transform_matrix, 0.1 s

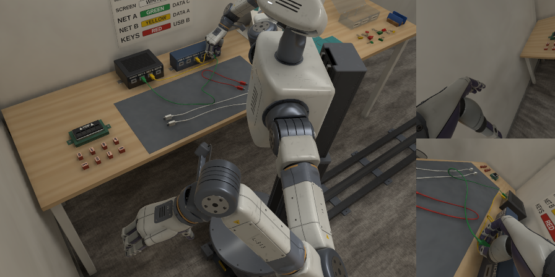R 192 -674 48, 5 4 -100, 82 57 6, 8, tips 15 36 124, 24 60 126, 6 59 125, -11 43 56, -22 42 51. L 396 483 429, 0 0 -100, -100 0 0, 96, tips 15 12 123, 21 -106 124, 4 -106 125, -13 -107 122, -28 -104 102. Base. Camera 344 806 1097, -7 -66 -75, -100 5 4
right matrix: -0.570 0.820 0.046 0.192 0.821 0.569 0.036 -0.674 0.004 0.058 -0.998 0.048; gripper: 0.008; thumb: 0.015 0.036 0.124; index: 0.024 0.060 0.126; middle: 0.006 0.059 0.125; ring: -0.011 0.043 0.056; little: -0.022 0.042 0.051
left matrix: -0.001 -1.000 0.000 0.396 -1.000 0.001 0.000 0.483 0.000 0.000 -1.000 0.429; gripper: 0.096; thumb: 0.015 0.012 0.123; index: 0.021 -0.106 0.124; middle: 0.004 -0.106 0.125; ring: -0.013 -0.107 0.122; little: -0.028 -0.104 0.102
base: 0.000 0.000 0.000

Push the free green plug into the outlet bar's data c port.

right matrix: -0.568 0.822 0.043 0.194 0.823 0.567 0.036 -0.677 0.005 0.056 -0.998 0.048; gripper: 0.000; thumb: 0.017 0.055 0.117; index: 0.022 0.049 0.122; middle: 0.006 0.050 0.121; little: -0.022 0.041 0.051
left matrix: -0.001 -1.000 0.000 0.397 -1.000 0.001 0.000 0.483 0.000 0.000 -1.000 0.429
